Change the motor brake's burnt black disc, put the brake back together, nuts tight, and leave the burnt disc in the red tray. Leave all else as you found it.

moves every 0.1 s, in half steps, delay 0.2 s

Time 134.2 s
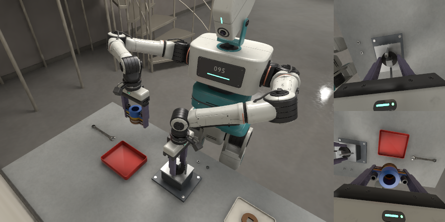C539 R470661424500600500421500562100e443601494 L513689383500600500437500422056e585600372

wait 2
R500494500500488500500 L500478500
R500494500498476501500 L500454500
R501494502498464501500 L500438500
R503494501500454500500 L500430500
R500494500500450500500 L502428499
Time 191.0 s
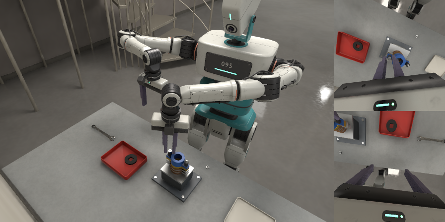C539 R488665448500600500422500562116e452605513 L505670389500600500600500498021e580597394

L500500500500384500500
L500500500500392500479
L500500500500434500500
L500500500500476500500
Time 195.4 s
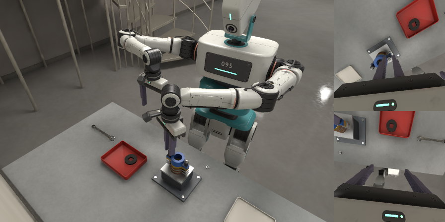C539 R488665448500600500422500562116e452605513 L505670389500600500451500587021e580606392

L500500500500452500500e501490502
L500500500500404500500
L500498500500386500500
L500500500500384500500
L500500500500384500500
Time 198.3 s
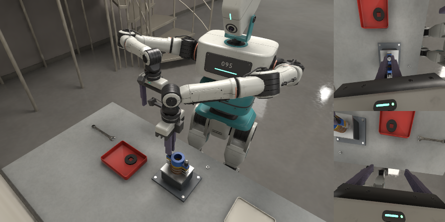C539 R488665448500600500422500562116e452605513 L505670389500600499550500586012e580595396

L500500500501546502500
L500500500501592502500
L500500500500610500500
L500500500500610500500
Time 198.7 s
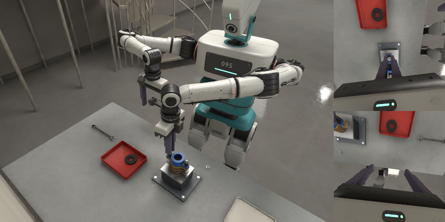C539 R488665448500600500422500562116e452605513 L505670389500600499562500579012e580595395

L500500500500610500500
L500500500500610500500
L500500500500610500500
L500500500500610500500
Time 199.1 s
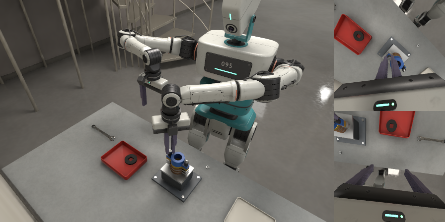C539 R488665448500600500422500562116e452605513 L505670389500600499600500508012e580598394

L500500500500610500500
L500500500500610500500
L498500501500610500500
L498500501500610500500
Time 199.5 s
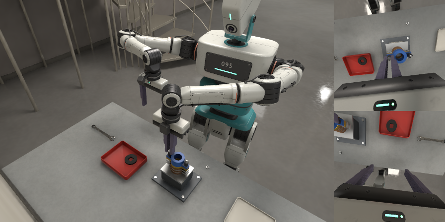C539 R488665448500600500422500562116e452605513 L505670389500600500573500432012e581600393

L498500501500610500500
L500500500500602500500
L500500500500564500500
L500500500500524500500
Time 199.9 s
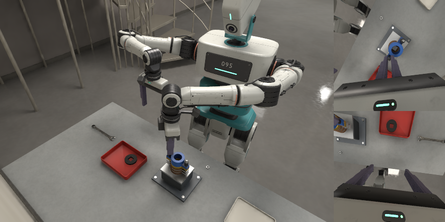C539 R488664448500600500422500562116e452605513 L505670389500600500499500400012e581602392

hold
hold
L498500501500500500510
hold
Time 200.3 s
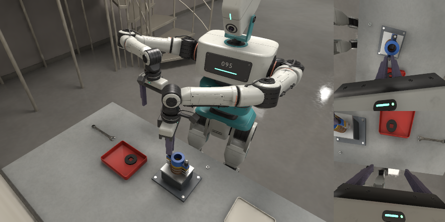C539 R488665448500600500422500562116e452605513 L505670389500600500471500404012e581603392

hold
hold
L502496499
L504476501
L511458503500498500506e510470499
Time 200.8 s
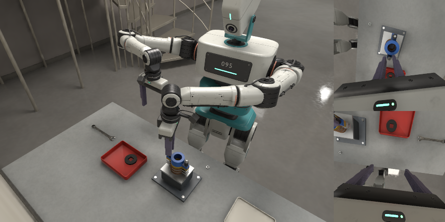C539 R488665448500600500422500562116e452605513 L505670389500600500471500404022e581603392

L543466509500488500500
L580482513500476500500
L602494516502472499500
L608500521502470499500
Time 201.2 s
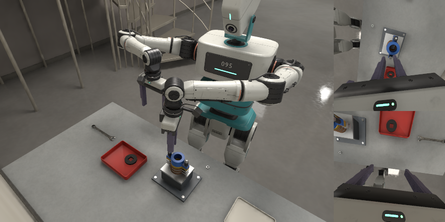C539 R488665448500600500422500562116e452605513 L509664390500600499474499403028e585597390

L606502522502468499500
L604510520502468499500
L597534518501464497500
L579562516503462497500
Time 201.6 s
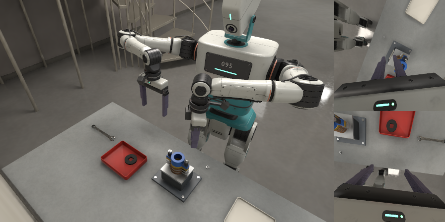C539 R488665448500600500422500562116e452605513 L532663394498600499496499400028e606593380

L547586510503464497500e529528486
L522600503501466497500e503534491
L507602502500470500500
L503596501500474500500
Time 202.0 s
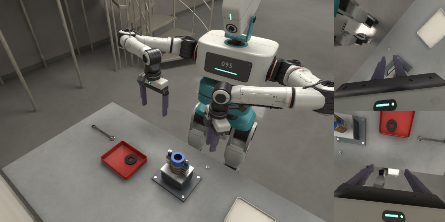C539 R488664448500600500422500562116e452605513 L548675397499600500523500403028e620596376

L500576500500480500500
L500554500500486500500
L500528500500492500500
hold
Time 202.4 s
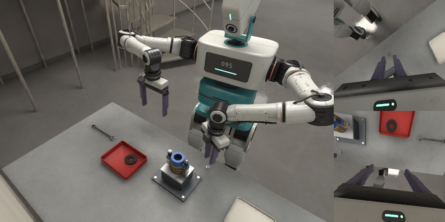C539 R488665448500600500422500562116e452605513 L549696397500600500542500409028e617605374

hold
hold
hold
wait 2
L500516500500510500500
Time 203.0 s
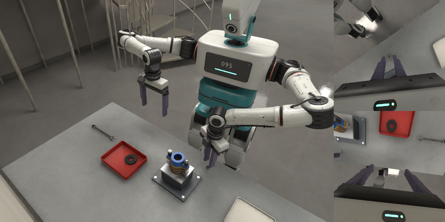C539 R488665448500600500422500562116e452605513 L549699397500600500545500411028e616607374

L498534501500518500500
L498540501500514500500
L498536501
L500522500
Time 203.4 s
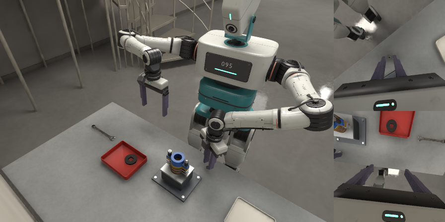C539 R488665448500600500422500562116e452605513 L549704397500600500538500407028e615609374

hold
hold
L500500500500500500472
hold
hold
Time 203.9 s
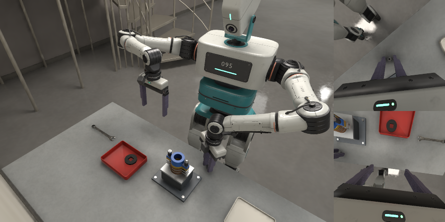C539 R488665448500600500422500562116e452605513 L549708397500600500537500407028e615612374

hold
hold
hold
hold
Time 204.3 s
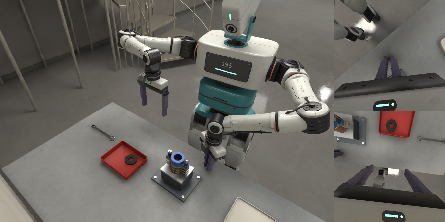C539 R488665448500600500422500562116e452605513 L549708397500600500537500407012e615612374

hold
L500472500500498500500
L500442500500488500500e509462501
L500414500500452500500e512444504
L500396500500416500500
L500384500500398500500
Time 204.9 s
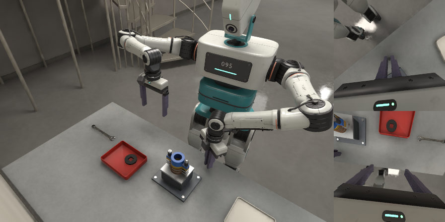C539 R488665448500600500422500562116e452605513 L549702397499600500541500409012e616608374

L497384499501392497500
L489398491501390497500
L473414482502390499500
L453440465500390500500e469458521
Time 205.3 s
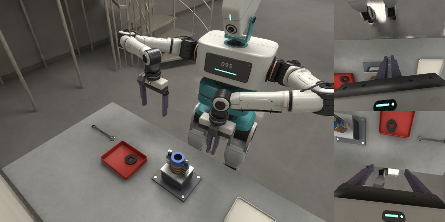C539 R488664448500600500422500562116e452605513 L549678397499600499591500457012e619595376

L435464450500390500500
L418484439500390500500
L412498432498394501500
L421506440498410501500
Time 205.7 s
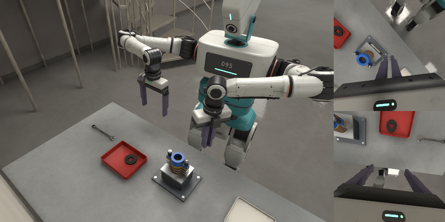C539 R488664448500600500422500562116e452605513 L539663390500600500592500538012e613586381

L438512453498430501500
L466520473496460501500
L489528491
L499526498
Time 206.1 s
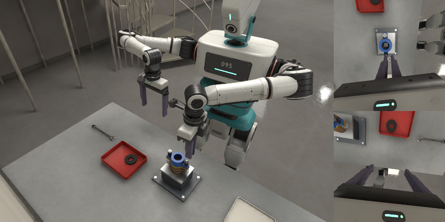C539 R488665448500600500422500562116e452605513 L523664378501600501547499588012e596589386

L501520497
hold
L500504500
hold
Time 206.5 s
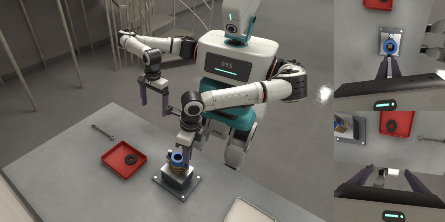C539 R488664448500600500422500562116e452605513 L521669376501600499542500591012e595591386

hold
L500502500500550500500
L500502500500598500500
L500502500500616500500
L500502500500618500500
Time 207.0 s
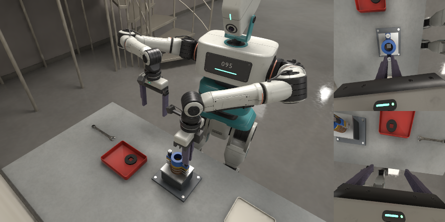C539 R488665448500600500422500562116e452605513 L521669376501600499563500577012e595592385

L500502500500618500500
L500502500502616499500
L500502500502616499500
L500502500500618500500
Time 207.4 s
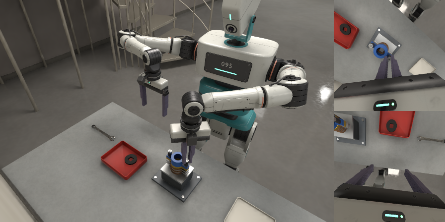C539 R488665448500600500422500562116e452605513 L521669376500600499600500500012e596595384

L500502500500618500500
L500502500500616500500e503508497
L500502500500616500500
L502502499500618500500
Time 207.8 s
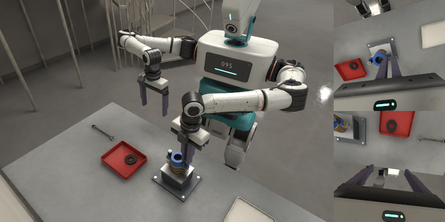C539 R488665448500600500422500562116e452605513 L521669376500600500564500423012e596599383

L502500499500618500500
L502500499500616500500
L502500499500616500500
L502500499500616500500
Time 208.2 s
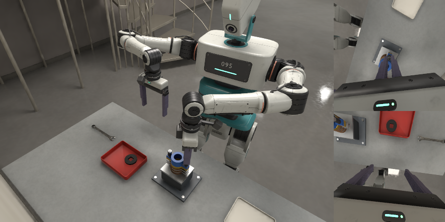C539 R488665448500600500422500562116e452605513 L521669377499600500481500402012e597601382

L502500499499618498500
L502500499499618498500
L502500499500616500500
L502500499500616500500e498498501
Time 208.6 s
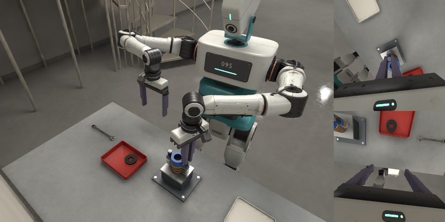C539 R488665448500600500422500562116e452605513 L521669377500600500412500452012e597603382

L502500499499618498500
L502500499500618500500
L500500500500616500500
L500500500498608501510
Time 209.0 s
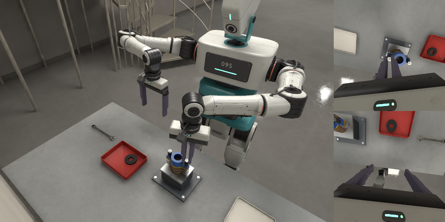C539 R488665448500600500422500562116e452605513 L521669377500600501407500538012e596604382

L500500500500568500509
L500500500500526500500
hold
hold
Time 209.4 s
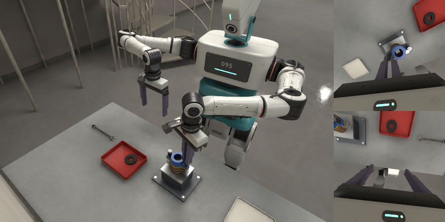C539 R488665448500600500422500562116e452605513 L521669377500600501447500585015e596605381

hold
L500500500500450500500
L500500500500402500500
L500498500500386500500
L500498500500384500500
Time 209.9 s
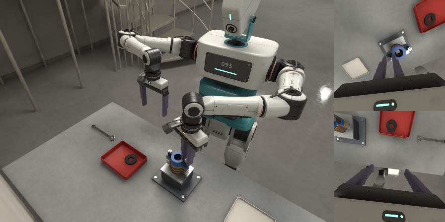C539 R488665448500600500422500562116e452605513 L521669377500600500436500577021e596605381

L500500500500384500500
L500502500500384500500
L500500500500384500500e499488503
L498500501500384500500
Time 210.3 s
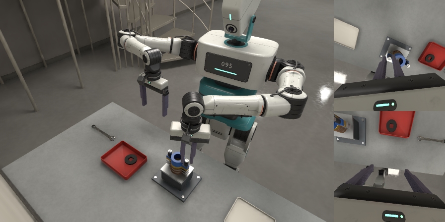C539 R488665448500600500422500562116e452605513 L521669377500600500400500501021e596604381

L500500500500384500500
L500500500501384502500
L500500500501384502500
L500500500500384500500
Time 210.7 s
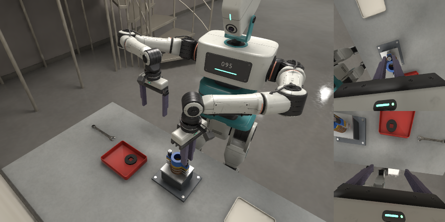C539 R488665448500600500422500562116e452605513 L521669377500600500435500424021e596602382

L500500500500386500500
L500500500500386500500e499484504
L502500499500384500500
L500498500500384500500
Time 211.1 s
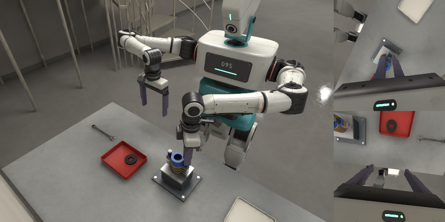C539 R488665448500600500422500562116e452605513 L521669377500600500516500401021e596600382

L500500500500384500500
L499500498500384500500
L498500501500384500500
L500500500500384500500
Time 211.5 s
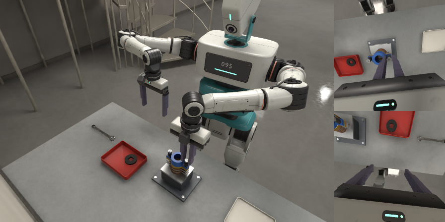C539 R488665448500600500422500562116e452605513 L521669376500600500586500449021e596597383

L500500500500384500500
L500500500500384500500
L500500500500384500500
L500500500500392500479e496482508
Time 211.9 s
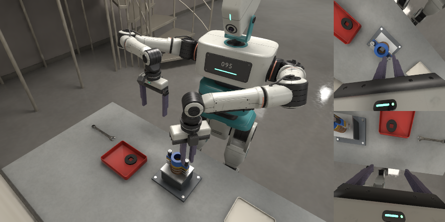C539 R488665448500600500422500562116e452605513 L521669376500600500594500533021e596595384

L500500500500434500500
L500500500500476500500
hold
hold
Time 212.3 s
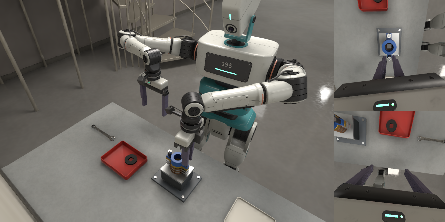C539 R488664448500600500422500562116e452605513 L521669376500600500549500587021e595592385

hold
hold
hold
hold
